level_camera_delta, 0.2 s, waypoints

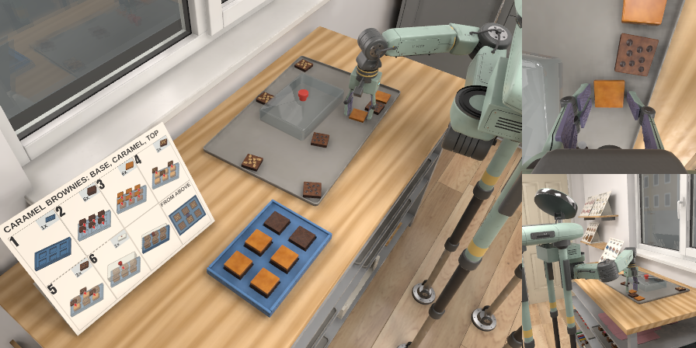R 315 961 1148, 0 100 0, 90 0 -44, 60. Base. Camera 989, 0 74 67, 100 0 0

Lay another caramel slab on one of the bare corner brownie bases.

R500505500500500500500
